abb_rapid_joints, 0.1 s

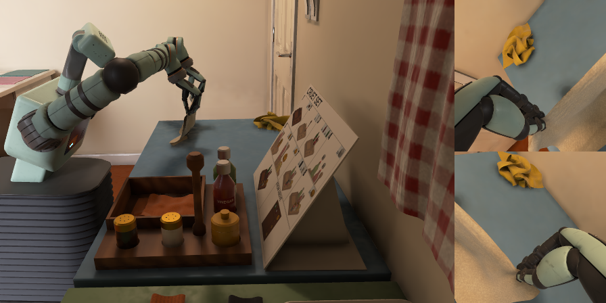R joints 144 46 -86 96 125 -102 113, 565 16 118, -16 0 -99, 99 1 -16, 0, tips 12 33 105, 18 41 105, 2 39 105. L joints 119 86 -63 113 125 -108 90, 567 239 117, -16 0 -99, -99 0 16, 0, tips 14 -31 105, 19 -40 105, 6 -39 105. Torso joints 46. Base. Camera 702 -1281 482, -1 93 -37, 100 0 -2
T_ROB_R: MoveAbsJ [143.8,45.5,-85.8,96.0,124.8,-101.8,112.7], vmax, fine, tool0;
T_ROB_R: g_MoveTo 0.0;
T_ROB_R: Set_thumb [12.1,32.9,104.9];
T_ROB_R: Set_index [18.0,40.5,105.0];
T_ROB_R: Set_middle [2.0,39.0,104.9];
T_ROB_L: MoveAbsJ [118.9,86.4,-63.0,112.9,125.0,-108.4,90.4], vmax, fine, tool0;
T_ROB_L: g_MoveTo 0.0;
T_ROB_L: Set_thumb [13.8,-30.9,104.6];
T_ROB_L: Set_index [19.5,-39.9,104.8];
T_ROB_L: Set_middle [5.9,-38.7,104.8];
Set_torso [45.6];
Set_base [0.0,0.0,0.0];

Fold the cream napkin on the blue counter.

T_ROB_R: MoveAbsJ [141.1,44.6,-85.7,93.3,122.9,-100.6,110.2], vmax, fine, tool0;
T_ROB_R: Set_thumb [15.3,55.4,95.2];
T_ROB_R: Set_index [15.9,26.4,98.2];
T_ROB_R: Set_middle [3.8,34.1,102.2];
T_ROB_L: MoveAbsJ [116.5,84.5,-63.3,110.3,122.3,-106.5,88.2], vmax, fine, tool0;
T_ROB_L: Set_thumb [15.0,-52.4,95.6];
T_ROB_L: Set_index [15.6,-26.1,98.2];
T_ROB_L: Set_middle [4.4,-33.1,101.1];
